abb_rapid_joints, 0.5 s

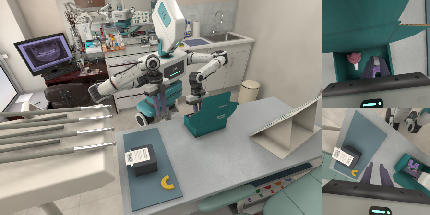R joints 126 73 -89 120 110 -109 -126, 353 -330 216, 16 -1 -99, 6 100 0, 26. L joints 104 -1 -95 90 -92 79 -111, 445 -109 79, 27 -11 -96, -39 -92 -1, 19. Torso joints 301. Base. Camera 873 -806 742, -60 55 -58, 70 72 -4
T_ROB_R: MoveAbsJ [125.7,73.3,-88.7,120.1,110.4,-109.4,-126.5], vmax, fine, tool0;
T_ROB_R: g_MoveTo 26.3;
T_ROB_L: MoveAbsJ [103.8,-0.5,-95.0,89.8,-92.0,78.7,-111.4], vmax, fine, tool0;
T_ROB_L: g_MoveTo 19.2;
Set_torso [300.6];
Set_base [0.0,0.0,0.0];

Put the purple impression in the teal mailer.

T_ROB_L: MoveAbsJ [98.0,-2.0,-100.3,87.7,-97.7,73.3,-110.5], vmax, fine, tool0;
T_ROB_L: g_MoveTo 14.9;
Set_base [-0.1,0.1,0.0];
